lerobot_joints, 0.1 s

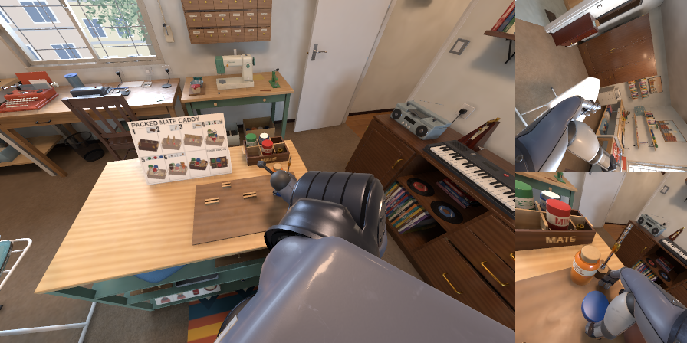R joints -27 15 31 122 -8 -86 83, 272 -529 37, 21 -3 -98, -15 -99 -1, 71, tips 15 4 124, 24 90 125, 6 90 125, -10 41 66, -21 39 59. L joints 47 39 -7 132 9 -97 148, 555 337 573, 96 -23 17, -28 -86 42, 96, tips 15 12 123, 21 -106 124, 4 -106 125, -13 -107 122, -28 -104 102. Torso joints 780. Base. Head -57 47. Camera 94 -66 675, 37 -56 -74, -83 -55 0
{"right_j1.pos": -27.1, "right_j2.pos": 15.1, "right_j3.pos": 30.8, "right_j4.pos": 121.6, "right_j5.pos": -8.4, "right_j6.pos": -85.6, "right_j7.pos": 83.4, "right_grip.pos": 74, "right_thumb_x.pos": 14.8, "right_thumb_y.pos": 3.7, "right_thumb_z.pos": 124.2, "right_index_x.pos": 24.0, "right_index_y.pos": 89.9, "right_index_z.pos": 125.0, "right_middle_x.pos": 6.2, "right_middle_y.pos": 90.0, "right_middle_z.pos": 125.0, "right_ring_x.pos": -9.8, "right_ring_y.pos": 40.7, "right_ring_z.pos": 66.1, "right_little_x.pos": -21.2, "right_little_y.pos": 39.0, "right_little_z.pos": 59.5, "left_j1.pos": 47.5, "left_j2.pos": 39.0, "left_j3.pos": -7.5, "left_j4.pos": 132.3, "left_j5.pos": 8.5, "left_j6.pos": -96.9, "left_j7.pos": 147.9, "left_grip.pos": 100, "left_thumb_x.pos": 15.0, "left_thumb_y.pos": 12.0, "left_thumb_z.pos": 123.1, "left_index_x.pos": 21.1, "left_index_y.pos": -105.7, "left_index_z.pos": 124.2, "left_middle_x.pos": 4.0, "left_middle_y.pos": -106.2, "left_middle_z.pos": 125.3, "left_ring_x.pos": -12.6, "left_ring_y.pos": -106.9, "left_ring_z.pos": 121.5, "left_little_x.pos": -28.2, "left_little_y.pos": -104.4, "left_little_z.pos": 102.2, "t1.pos": 780.0, "forward.pos": 0.0, "left.pos": 0.0, "turn_left.pos": 0.0, "pan.pos": -56.6, "tilt.pos": 47.4}

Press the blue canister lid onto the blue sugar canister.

{"right_j1.pos": -27.1, "right_j2.pos": 14.4, "right_j3.pos": 30.1, "right_j4.pos": 119.8, "right_j5.pos": -9.3, "right_j6.pos": -83.6, "right_j7.pos": 83.9, "right_grip.pos": 49, "right_thumb_x.pos": 14.8, "right_thumb_y.pos": 16.7, "right_thumb_z.pos": 124.2, "right_index_x.pos": 23.9, "right_index_y.pos": 76.0, "right_index_z.pos": 124.9, "right_middle_x.pos": 6.2, "right_middle_y.pos": 77.8, "right_middle_z.pos": 125.0, "right_ring_x.pos": -9.9, "right_ring_y.pos": 40.7, "right_ring_z.pos": 65.8, "right_little_x.pos": -21.5, "right_little_y.pos": 39.7, "right_little_z.pos": 58.7, "left_j1.pos": 47.5, "left_j2.pos": 39.0, "left_j3.pos": -7.5, "left_j4.pos": 132.3, "left_j5.pos": 8.5, "left_j6.pos": -96.8, "left_j7.pos": 147.9, "left_grip.pos": 100, "left_thumb_x.pos": 15.0, "left_thumb_y.pos": 12.0, "left_thumb_z.pos": 123.1, "left_index_x.pos": 21.1, "left_index_y.pos": -105.6, "left_index_z.pos": 124.2, "left_middle_x.pos": 4.0, "left_middle_y.pos": -106.2, "left_middle_z.pos": 125.3, "left_ring_x.pos": -12.6, "left_ring_y.pos": -106.9, "left_ring_z.pos": 121.5, "left_little_x.pos": -28.2, "left_little_y.pos": -104.3, "left_little_z.pos": 102.2, "t1.pos": 780.0, "forward.pos": -0.1, "left.pos": -0.1, "turn_left.pos": 0.0, "pan.pos": -56.5, "tilt.pos": 47.4}
